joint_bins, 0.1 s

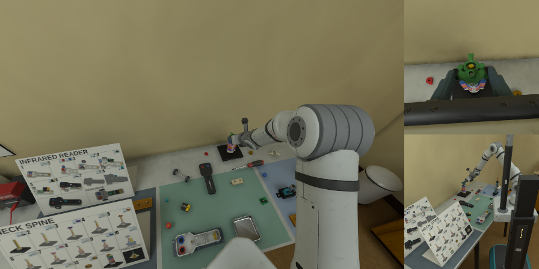R joints -47 42 104 -49 -16 -145, 492 537 169, 32 65 -69, 90 -43 1, 57. Torso joints 559. Base. Head 50 46. Camera -25 212 796, 45 53 -72, 77 -64 0

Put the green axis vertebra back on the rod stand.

128 129 127 129 128 127 123 128 128 128 128 128 128
